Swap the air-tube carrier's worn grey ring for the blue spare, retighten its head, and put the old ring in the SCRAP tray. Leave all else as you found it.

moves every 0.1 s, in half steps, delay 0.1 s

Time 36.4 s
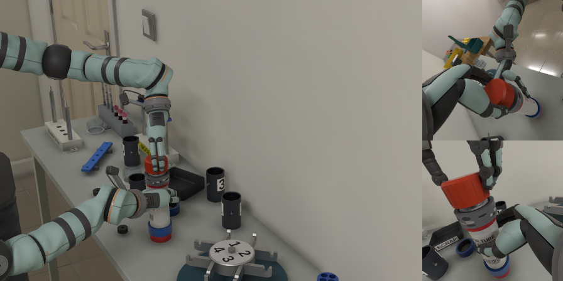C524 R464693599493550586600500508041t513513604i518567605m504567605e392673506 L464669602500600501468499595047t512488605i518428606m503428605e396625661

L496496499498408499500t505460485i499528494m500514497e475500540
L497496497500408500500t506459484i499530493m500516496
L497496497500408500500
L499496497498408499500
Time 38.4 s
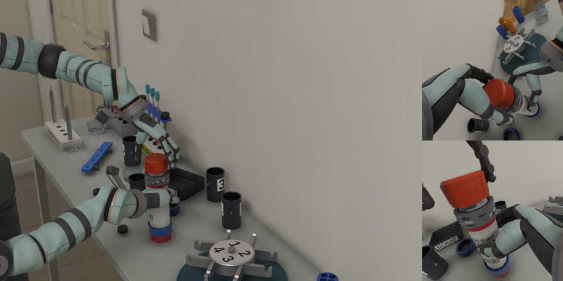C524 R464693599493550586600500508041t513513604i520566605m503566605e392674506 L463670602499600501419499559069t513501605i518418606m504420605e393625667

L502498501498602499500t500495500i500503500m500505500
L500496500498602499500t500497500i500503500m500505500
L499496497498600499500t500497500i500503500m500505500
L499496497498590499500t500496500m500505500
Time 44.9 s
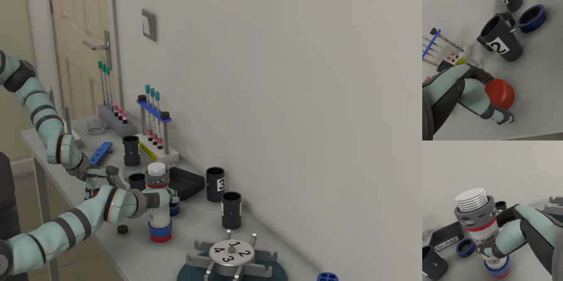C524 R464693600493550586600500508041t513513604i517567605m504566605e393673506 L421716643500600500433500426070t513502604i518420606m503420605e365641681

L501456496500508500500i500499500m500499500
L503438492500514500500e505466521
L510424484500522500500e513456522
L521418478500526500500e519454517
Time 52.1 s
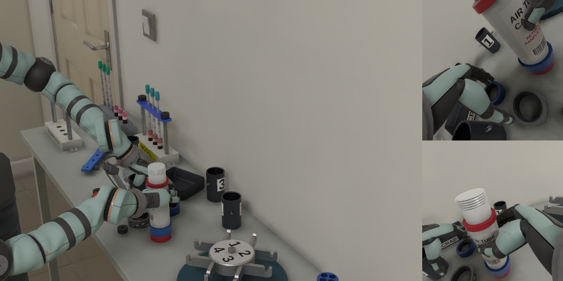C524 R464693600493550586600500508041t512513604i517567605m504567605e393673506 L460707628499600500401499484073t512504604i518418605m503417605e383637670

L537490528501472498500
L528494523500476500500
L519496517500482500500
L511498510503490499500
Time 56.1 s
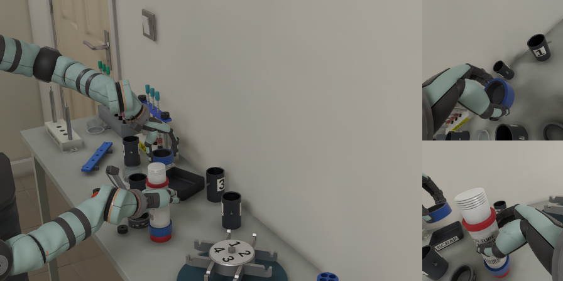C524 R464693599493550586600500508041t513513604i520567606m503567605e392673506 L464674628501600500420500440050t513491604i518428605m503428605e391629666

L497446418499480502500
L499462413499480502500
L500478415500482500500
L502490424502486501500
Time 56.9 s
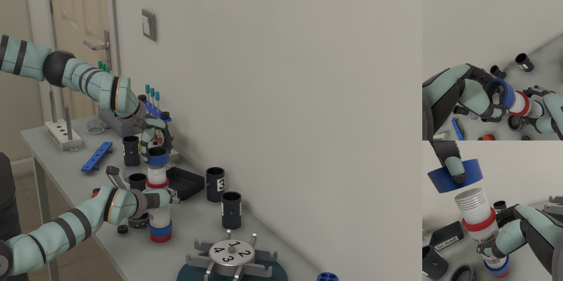C524 R464693599493550586600500508041t513513604i520567606m503567605e392673507 L464666601500600500434500425050t513491604i518428605m503428605e404625643

hold
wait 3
Rt503542483i497472492 L497498501
hold
Lt503457485m502517497
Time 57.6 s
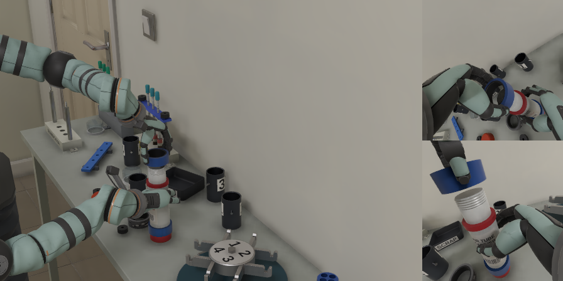C524 R464693599493550586600500508041t513513604i519567605m503567605e393673506 L464666601500600500434500424050t513491604i518428605m503428605e404626643

hold
hold
L498502499
L498506499
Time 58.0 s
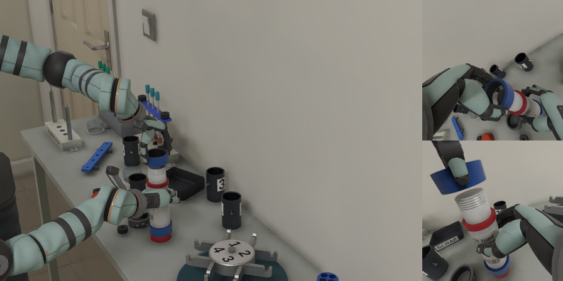C524 R464693599493550586600500508041t513513604i519567605m503567605e393673506 L464666601500600500434500424051t512491604i519428605m504428605e404626643

L498512499
L498518499
L498526499
L498530499
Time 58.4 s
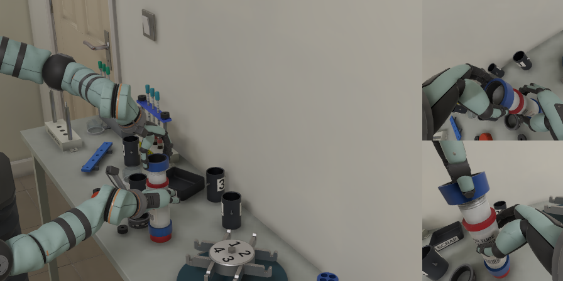C524 R464693599493550586600500508041t513513604i519567605m503566605e393673506 L464671601500600500434500424051t511491604i519428605m504427605e403628643

L497532501
L497530501
L499520502
L497512501t503466492i498524496m501513498
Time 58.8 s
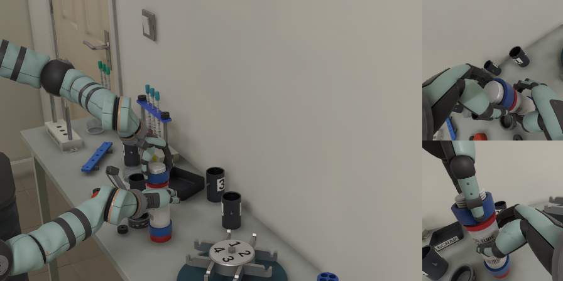C524 R464693599493550586600500508041t513513604i519567605m503566605e393673506 L464677601500600500434500424051t511491604i519428605m504428605e402630642

L497504501500502500500t501488499i499508500m500505500
L498498499500504500500t500501500i500499500m500499500
Lt500501500
Lt500501500i500498500m500498500
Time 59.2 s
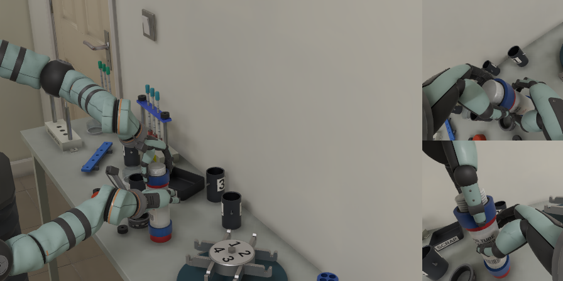C524 R464693599493550586600500508041t513513604i519567605m503566605e393673506 L464678601500600500433500426056t511495604i519425605m503425605e402631642

Lt500501500i500498500m500498500
Rm501485496 Lt501504499i500494500m500494500
Lt501511499i500490500m500489500
Lt501510500i499492500m500490500
Lt501506500m500495500
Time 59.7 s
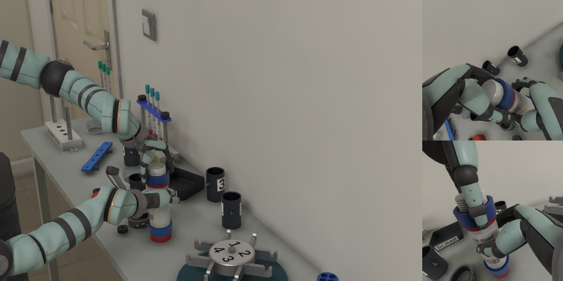C524 R464693599493550586600500508041t514513604i519567605m504567605e393673506 L464678601500600500433500426076t512504604i518415605m503415605e402631642

Lt501498501i499504500m500504500
L497494503m500505500
L493490508t500497500i500504500m500505500
L483490519t500491501i500504501m500501500
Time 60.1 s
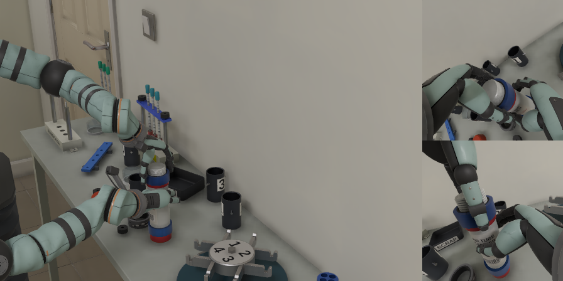C524 R464693599493550586600500508041t514513604i519567605m504567605e392673506 L463677601500600500433500426069t513501605i518420605m503419605e401631643

L472494532t500499500i500501500m500501500
L457504548t500501500
L444514561e464512570
L436522566i500499500
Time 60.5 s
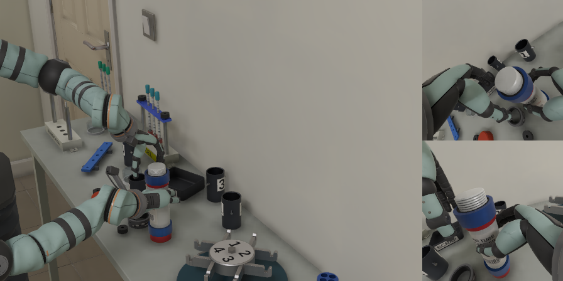C524 R464693599493550586600500508041t514513604i519567605m504567605e392673506 L455678611500600500433500426066t513500605i518421605m503420605e396633655

L433528568500498500500
L432530565
L431534562
L432536561
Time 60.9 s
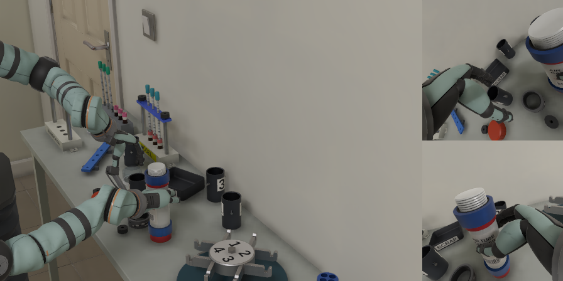C524 R464693599493550586600500508041t514513604i519567605m504567605e393673506 L438687627501600500433500425067t513500605i518421606m503420605e383637670

L432538559
L436546554e442504545
L445554548499498502500e447502536
L456556541e455506524
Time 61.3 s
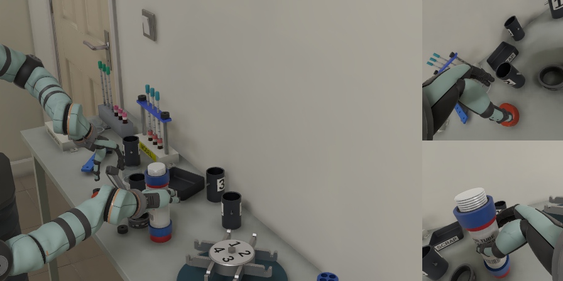C524 R464693599493550586600500508041t514513604i519567605m504567605e393674506 L425698639500600499434500425067t513500605i518421606m503420605e369638681

L468550531e465506515
L478538520e478506507
L485524512
L494512506
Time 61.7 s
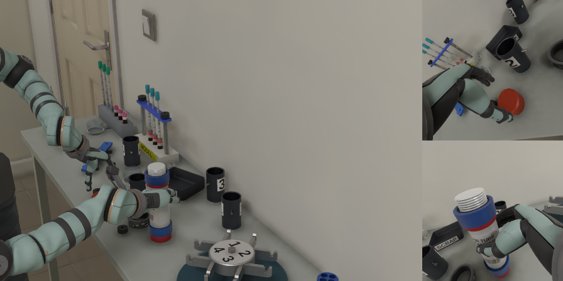C524 R464693599493550586600500508041t514513604i519567605m504567605e393673506 L421705643500600499434499425067t513500605i518421606m503420605e364639683

hold
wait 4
L501496498
hold
L499496497
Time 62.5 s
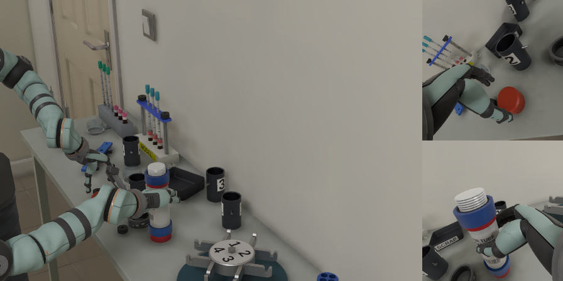C524 R464693599493550586600500508041t514513604i519567605m504567605e393673506 L421706643500600500434499425067t513500605i518421606m503420605e364640683

hold
hold
L500502500
L500510500
L498518499
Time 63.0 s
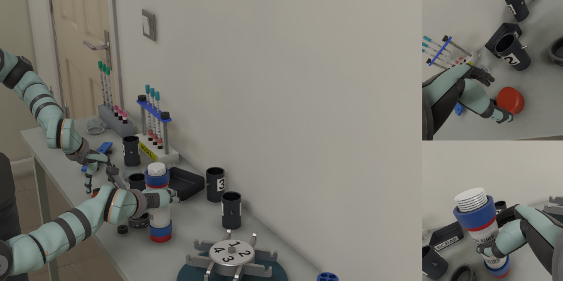C524 R464693599493550586600500508041t514513604i519567605m504567605e393673506 L421707643500600500434499425067t513500605i518421606m503420605e364640683

L498522499t500499500i500502500m500503500
L500526500t500496500i500504500m500505500
L499528502i500504500m500505500
L500524500t500497500i500504500m500505500
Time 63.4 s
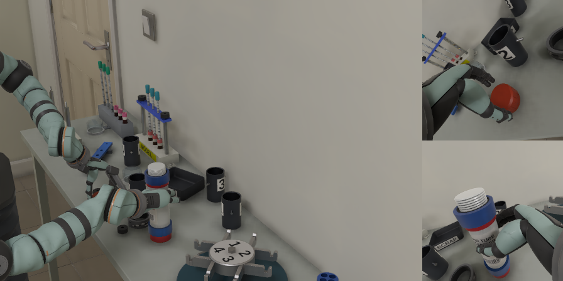C524 R464693599493550586600500508041t514513604i519567605m504567605e393673506 L421713643500600500434499425061t513497605i518424606m504424605e363643681

L498518499t500497500i500504500m500505500
L498512499t500497500i500504500m500505500
L498506499t500497500i500504500m500505500e505500498
L498502499t500497500i500504500m500505500
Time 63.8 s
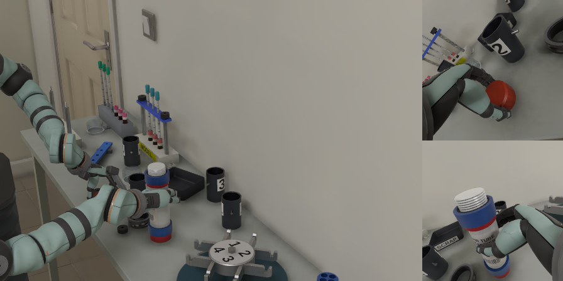C524 R464693599493550586600500508041t514513604i519567605m504567605e393673506 L421717643500600500434500425051t513494605i518429605m504431605e363644680

Lt500497500i500504500m500505500
Lt500501500i500505500m500500499
Rt501542482i498471491m501485496 Li500500499m500501500
Lt500483499i500509499m500506499
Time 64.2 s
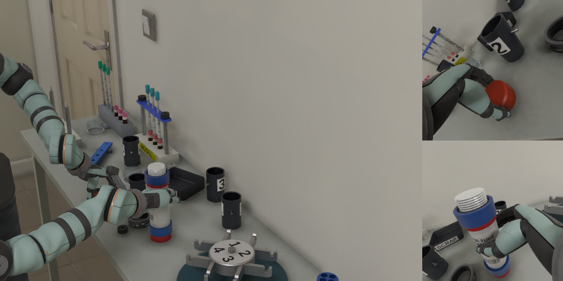C524 R464693599493550586600500508041t514513604i518567605m504567605e393674506 L421717643500600500434499425050t513495605i518432605m504433605e364644680

Lt502466493i499519496m500511497
Lt504456487i499526494m500515496
L501498498
Lt504457485i500529492m501518495
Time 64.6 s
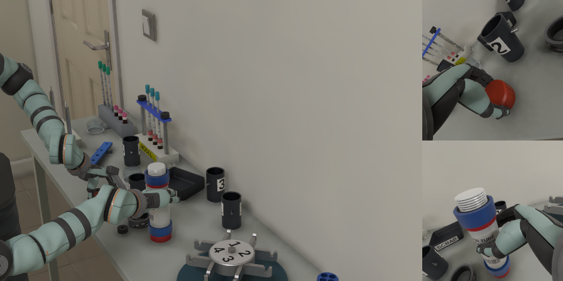C524 R464693599493550586600500508041t513513604i518567605m505567605e393674506 L421717643500600499434499425045t513491605i517432605m503433605e364644680

Li500530492
Le476524491
Le450548480
Le442556473
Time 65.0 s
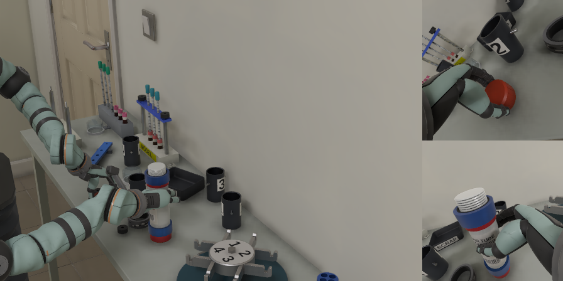C524 R464693599493550586600500508041t513513604i518567605m505567605e393673506 L422717643499600499434499425045t513491605i519433605m504434605e358649678

Le443556465
Le445554459
L499494497e460540464
L499486496e481520481
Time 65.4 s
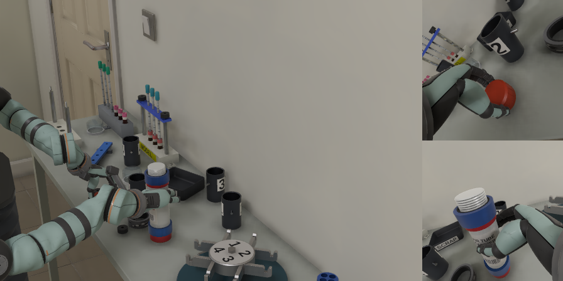C524 R464693599493550586600500508041t513513604i518567605m505567605e393673506 L421716643499600499434499425045t513491605i519433605m504434605e347659670

L503470491501498498500e500508489
L509452482503496499500e509508486
L516436472503494499500
L520422462500494500500
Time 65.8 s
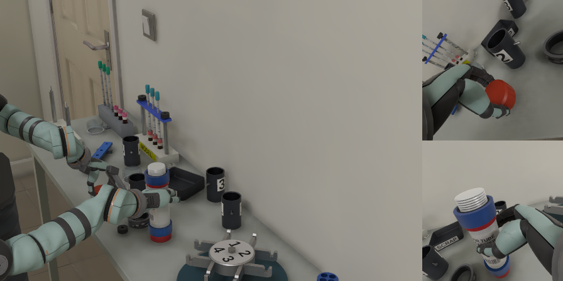C524 R464693600493550586600500508041t513513604i518567605m505567605e393673506 L423707640500600500436500423045t513491605i519433605m504434605e349662667

L524414456500494500500
L529416453500492500500e542524430
L536420453500492500500e550520418
L543424452502492501500e557514410
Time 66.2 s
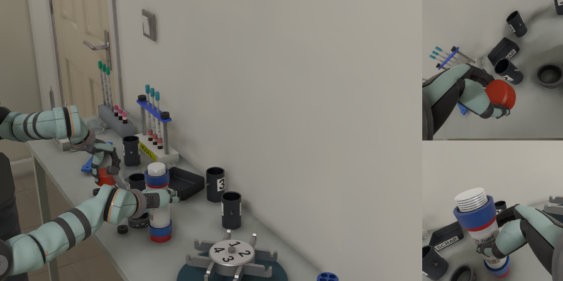C524 R464693600493550586600500508041t513513604i518567605m505567605e393673506 L431687629500600499441499419045t513491605i519433605m504434605e357667652

L552428450502492501500
L558432451500492500500
L560436451501492498500e570474423
L560438449503492499500e576460442
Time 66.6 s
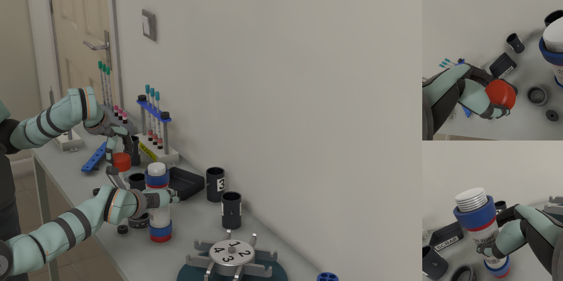C524 R464693599493550586600500508041t513513604i518567605m505567605e393673507 L442675619499600500446499416045t513491605i519433605m504434605e372665632

Rt503542483m500485497 L562442450501492498500e575452450
L565452449501494498500e569448455
L561466447501494498500e564444470
L555482452501494498500e560440492
